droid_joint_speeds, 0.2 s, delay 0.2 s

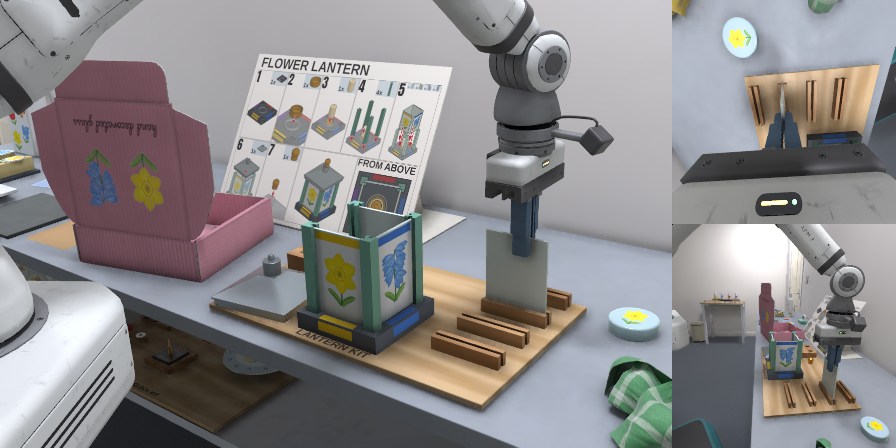R joints 52 52 82 0 46 69, 445 -499 113, 0 0 -100, -85 52 0, 3. Torso joints 518. Base. Camera -460 -426 488, 92 16 -35, 15 -99 -6

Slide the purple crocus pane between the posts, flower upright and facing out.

[-0.01, -0.18, -0.01, 0.00, 0.20, -0.03, 1.00, 0.000, 0.000, 0.000, 0.00]
